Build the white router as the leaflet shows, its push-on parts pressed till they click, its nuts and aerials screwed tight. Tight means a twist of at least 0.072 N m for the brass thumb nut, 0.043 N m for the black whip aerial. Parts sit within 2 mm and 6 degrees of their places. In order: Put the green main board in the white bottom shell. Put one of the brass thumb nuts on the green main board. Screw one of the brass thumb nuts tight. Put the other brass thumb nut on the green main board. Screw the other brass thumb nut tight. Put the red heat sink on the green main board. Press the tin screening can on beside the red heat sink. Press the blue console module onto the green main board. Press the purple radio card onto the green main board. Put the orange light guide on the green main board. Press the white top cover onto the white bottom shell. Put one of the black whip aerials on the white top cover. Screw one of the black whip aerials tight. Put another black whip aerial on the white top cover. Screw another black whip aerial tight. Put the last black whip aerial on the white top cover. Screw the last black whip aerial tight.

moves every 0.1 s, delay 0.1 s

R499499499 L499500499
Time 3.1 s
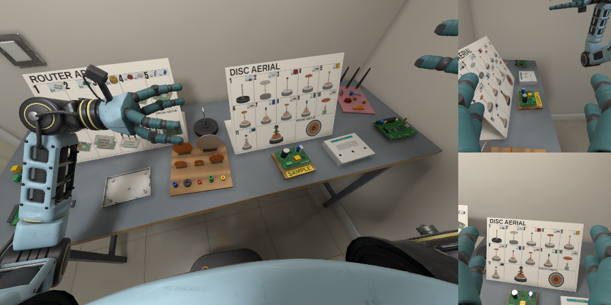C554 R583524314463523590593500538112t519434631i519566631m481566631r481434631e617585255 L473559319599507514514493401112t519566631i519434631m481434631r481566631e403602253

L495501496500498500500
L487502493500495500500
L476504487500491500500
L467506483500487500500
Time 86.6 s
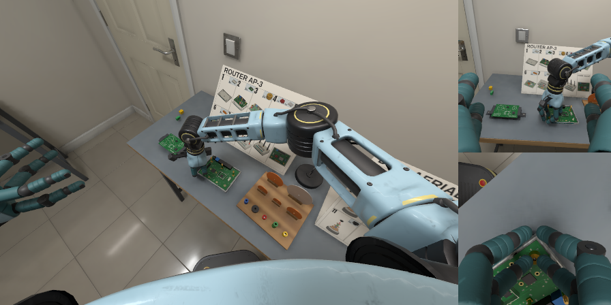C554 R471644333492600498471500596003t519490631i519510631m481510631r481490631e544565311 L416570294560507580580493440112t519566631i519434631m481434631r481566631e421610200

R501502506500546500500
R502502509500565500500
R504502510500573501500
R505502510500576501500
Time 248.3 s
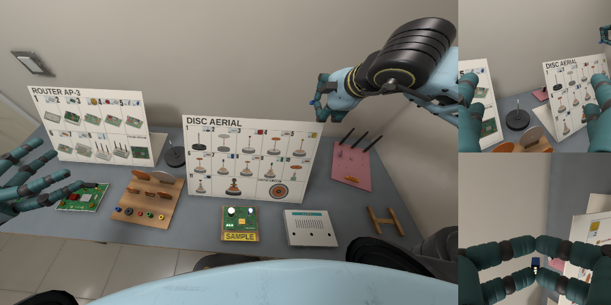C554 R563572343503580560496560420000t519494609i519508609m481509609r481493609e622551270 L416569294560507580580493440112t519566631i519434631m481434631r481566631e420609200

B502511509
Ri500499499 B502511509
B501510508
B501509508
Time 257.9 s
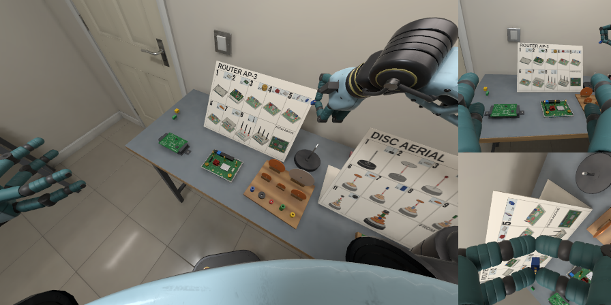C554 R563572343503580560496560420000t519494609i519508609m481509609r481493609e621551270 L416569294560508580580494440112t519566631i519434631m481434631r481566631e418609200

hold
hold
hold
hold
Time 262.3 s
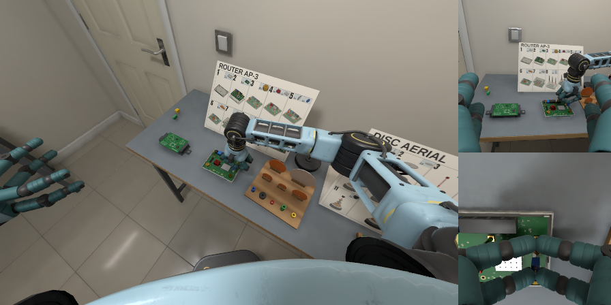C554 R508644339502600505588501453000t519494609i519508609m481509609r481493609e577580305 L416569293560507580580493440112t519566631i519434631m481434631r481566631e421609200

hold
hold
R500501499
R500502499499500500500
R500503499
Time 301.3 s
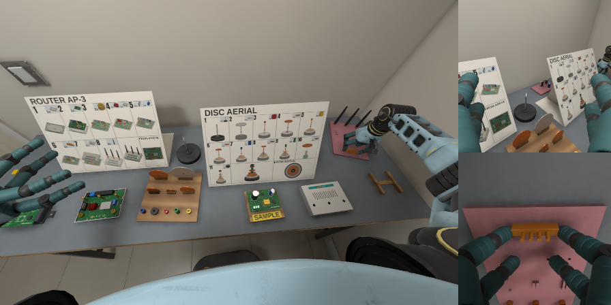C554 R637645361505598517404500526045t519470631i519531631m481525631r481474630e614570281 L416570294560507580580493440112t519566631i519434631m481434631r481566631e421610200

R500490499t500502499r500498500
Ri500497500m500502500
hold
R499498499t500501500
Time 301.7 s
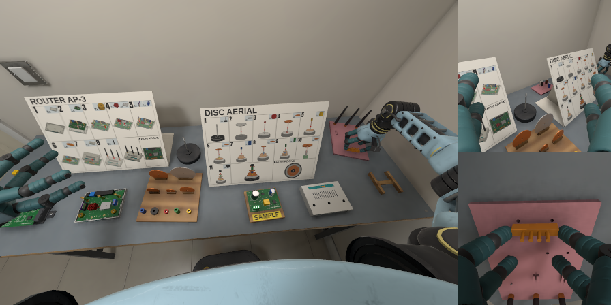C554 R638643361505598517404500526045t519470631i519531631m481528631r481472630e614570281 L416570294560507580580493440112t519566631i519434631m481434631r481566631e421610200

Ri500497500
hold
R499497498500499500500t500502500
R496486495500495499500i500497500
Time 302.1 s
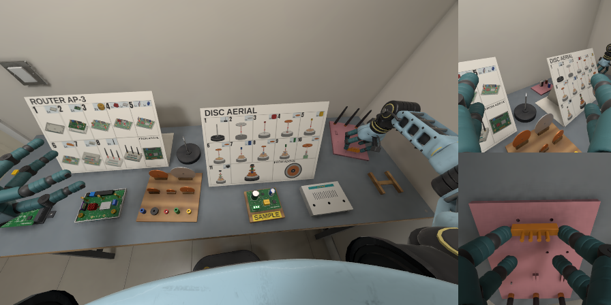C554 R638642361505598517404500526046t519469631i519531631m481528631r481472630e614569280 L416570294560507580580493440112t519566631i519434631m481434631r481566631e421610200

R492474491500487497500m500499500
R480464478500473494500
R466461464500458490500m500501500
R454465451499445487500m500501500
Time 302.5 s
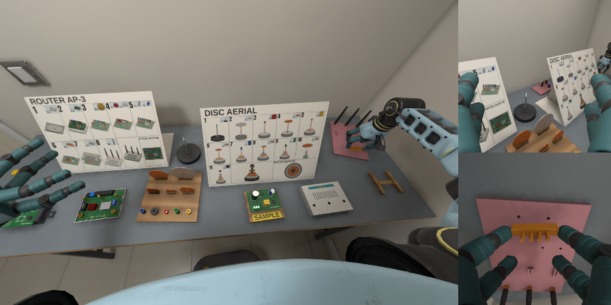C554 R635635358506598518401504510045t519470631i519531631m481527631r481472630e620563272 L416570293560507580580493440112t519566631i519434631m481434631r481566631e421610199

R447472443498436485500
R444479440496431484500r500499500
R443484440495430483500e508457457
R443485440495431482500t500501500i500498499
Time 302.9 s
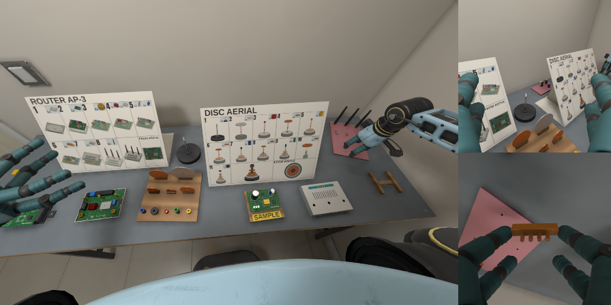C554 R619626343510597522417520448045t519470631i519531632m481528631r481472630e626548257 L416570294560507580580493440112t519566631i519434631m481434631r481566631e421610200

R443486440495434483500
R448487445495444485500i500497499
R454489451495455488500t500502500i500496500m500499500r500501501
R465491462496469491500t500503500i500495500m500498500r500502500
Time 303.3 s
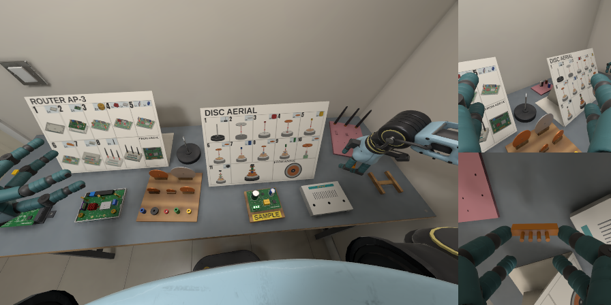C554 R603622326513596525472528408046t519469631i519531631m481528631r481471630e626537248 L416570294560507580580493440112t519566631i519434631m481434631r481566631e421610200

R474494473497479495500
R484496484i500496500r500501500
R492498491499494499500i500497499m500501500
Rt500502499m500501500r500499500
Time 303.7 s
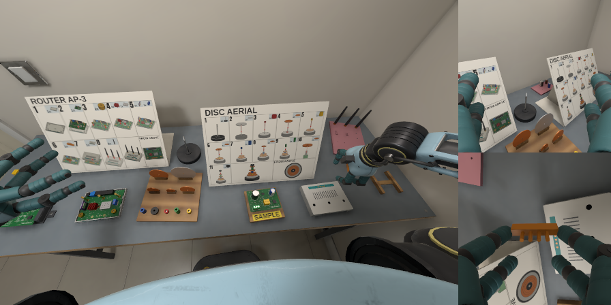C554 R595620317513596526495526404045t519470631i519531632m481527631r481473631e625534245 L416570294560507580580493440112t519566631i519434631m481434631r481566631e421610200

hold
hold
Rt500501500i500498500m500501500r500499500
hold
B499506503
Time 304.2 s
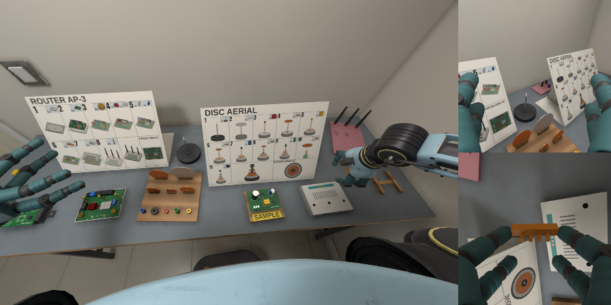C554 R595620317513596526497526404045t519470631i519531631m481528631r481472631e625534245 L416570294560507580580493440112t519566631i519434631m481434631r481566631e421610200

Rt500502500i500497500 B498517507
Ri500496500m500499500r500501500 B496530512
B495541517
B493550522
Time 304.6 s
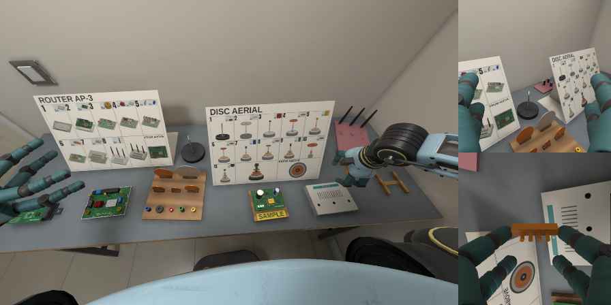C554 R593620317512596525497526403045t519470631i519531631m481528631r481472631e620534245 L415569293560508580580494440112t519566631i519434631m481434631r481566631e416609198

R497498499i500497499r500499500 B492558525
Rm500501500 B491563527
Ri500498499 B491566528
B490566528
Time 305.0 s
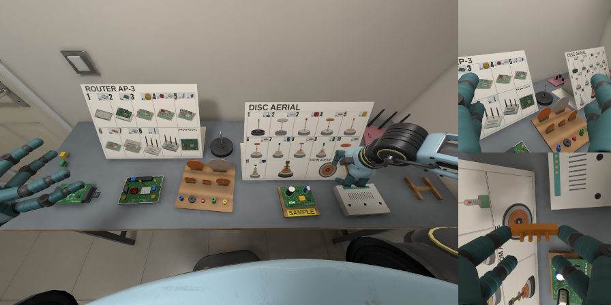C554 R594620317513596525497526404045t519470631i519531631m481528631r481472631e621534245 L416570294560507580580493440112t519566631i519434631m481434631r481566631e417610198

Ri500498500 B491563527
B491559526
B493552523
B494543518
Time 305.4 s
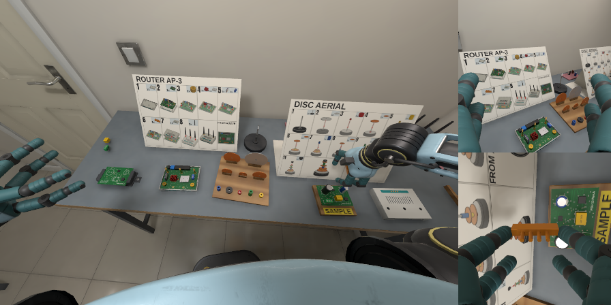C554 R595619317513596526497526404046t519470631i519532631m481528631r481471631e623534245 L416570294560507580580493440112t519566631i519434631m481434631r481566631e419610199

B496532513
Rt500501500 B497520509
hold
hold
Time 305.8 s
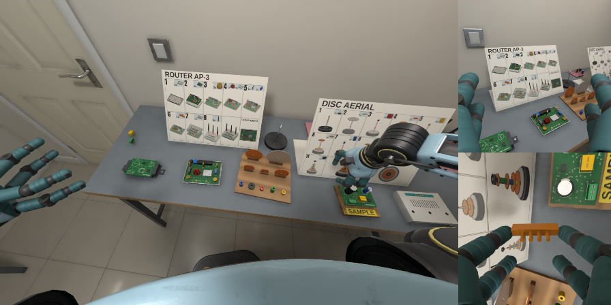C554 R595619317513596526497526404046t519470631i519532631m481528631r481471631e626534245 L417570294560507580580493440112t519566631i519434631m481434631r481566631e422610200

hold
hold
hold
hold
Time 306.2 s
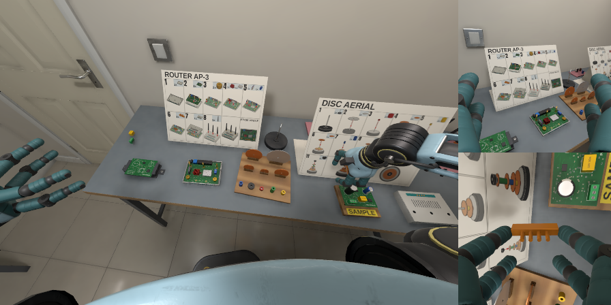C554 R594620317512596526497526404046t519470631i519531631m481528631r481471631e624534245 L416570294560507580580493440112t519566631i519434631m481434631r481566631e420610200

hold
hold
R499499500
R489491503499497500500
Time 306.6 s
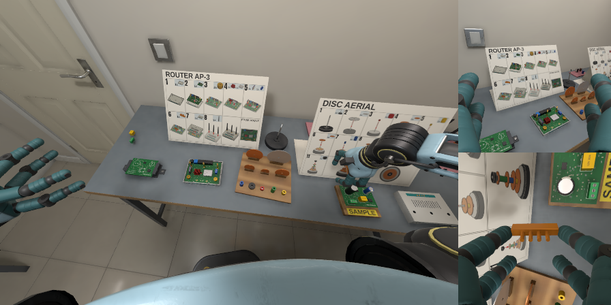C554 R595620317513596526497526404046t519470631i519531631m481528631r481471631e625534245 L416570294560507580580493440112t519566631i519434631m481434631r481566631e421610200

R474484507498494499500
R453482513497488499500
R435486519498483500500
R422492523500477502500
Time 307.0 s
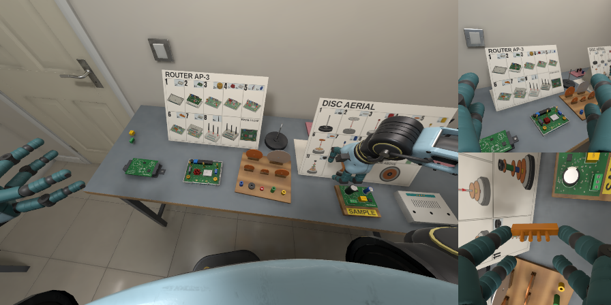C554 R586616320512596524504524403046t519470631i519531631m481528631r481471631e626541252 L416570294560507580580493440112t519566631i519434631m481434631r481566631e421610200

R416496525503474503500
R413498524504471503500
R412498522505469502500
R410498517504467501500e458557562
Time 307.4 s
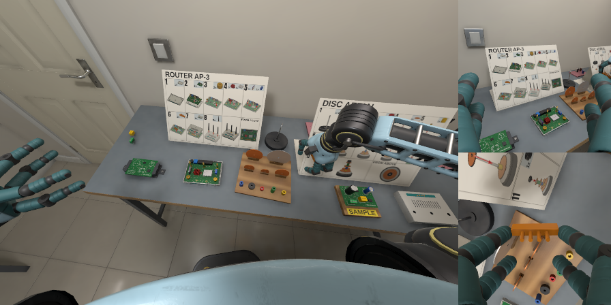C554 R560614327502596528530526408046t519470631i519531631m481528631r481471631e621563271 L416570294560507580580493440112t519566631i519434631m481434631r481566631e420609200

R409499512504465500500
R409499504504464500500
R409499497504464499500
R410499489504464499500
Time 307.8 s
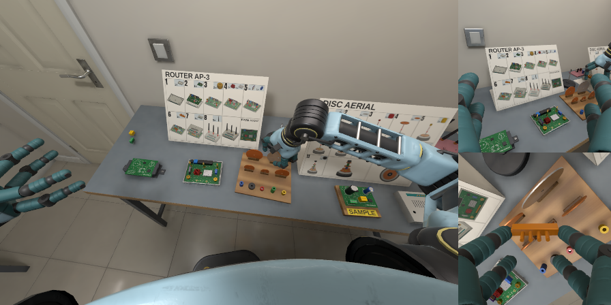C554 R533614332491595530561529426046t519470631i519531631m481528631r481471631e605576289 L416570294560507580580493441112t519566631i519434631m481434631r481566631e421609200

R410499482503465499500
R411499477502466499500
R412501475499467498500
R414509475490468494500
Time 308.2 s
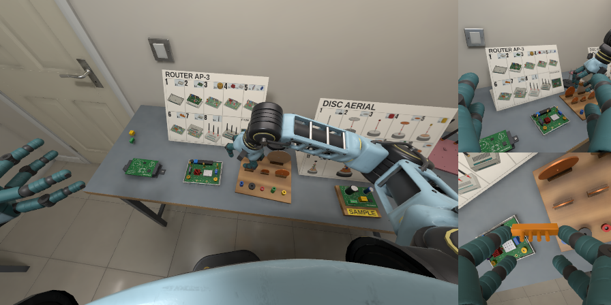C554 R505614327483595527584528454046t519470631i519531631m481528631r481471631e584582301 L416570294560507580580493440112t519566631i519434631m481434631r481566631e421610200

R417520477481470490500
R430538482474473486500
R446554486471476486500
R467560491476482489500
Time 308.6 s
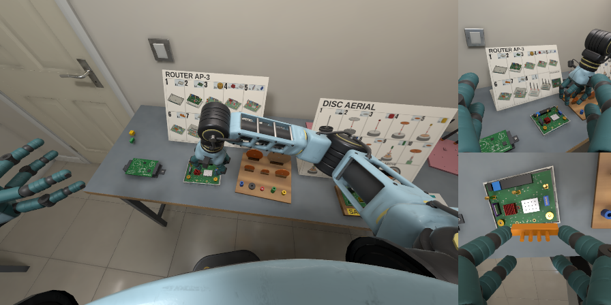C554 R480621320489599503597511479046t519470631i519531631m481528631r481471631e557582307 L416570294560507580580493441112t519566631i519434631m481434631r481566631e421610200

R484559494483489493500
R496547497491495497500
R501535499
R502521500
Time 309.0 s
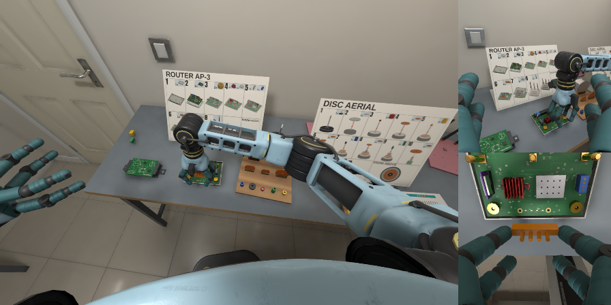C554 R474638318499599483600500490046t519470631i519531631m481528631r481471631e548585304 L416570293560507580580493440112t519566631i519434631m481434631r481566631e422609199

R501511500
hold
hold
hold
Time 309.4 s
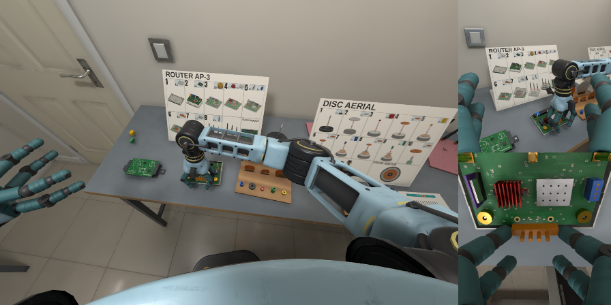C554 R474642318499598483600500490046t519470631i519531631m481528631r481471631e548586304 L416570293560507580580493440112t519566631i519434631m481434631r481566631e421610200

hold
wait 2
R503499499
hold
hold
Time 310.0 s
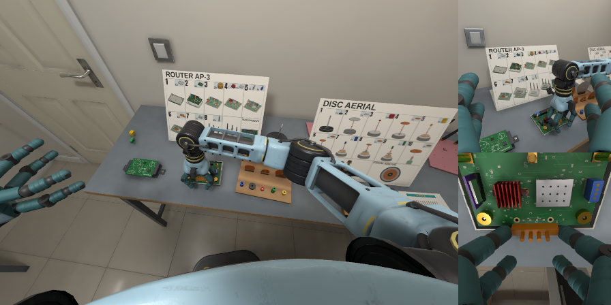C554 R474642318498598483600500490046t519470631i519531631m481528631r481471631e548586304 L416570293560507580580493440112t519566631i519434631m481434631r481566631e421610200

hold
R501500500
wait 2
R500500500
R499501500
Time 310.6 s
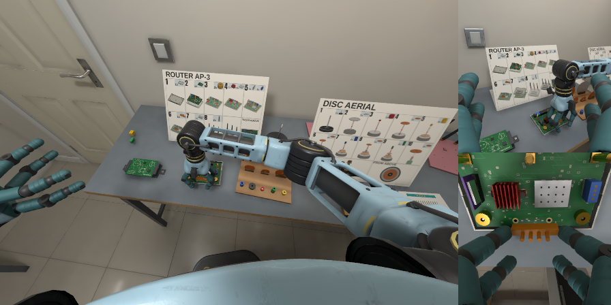C554 R475642319498598483600500490046t519470631i519531631m481528631r481471631e548586304 L416570293560507580580493440112t519566631i519434631m481434631r481566631e421610200

R498503500
R499505500
R500506499
R501506499
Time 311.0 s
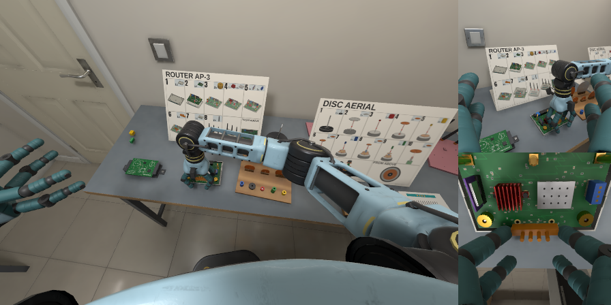C554 R474644319498598483600500490046t519470631i519531631m481528631r481471631e547586303 L416570293560507580580493440112t519566631i519434631m481434631r481566631e421610200

R501506499
R501505499
hold
hold
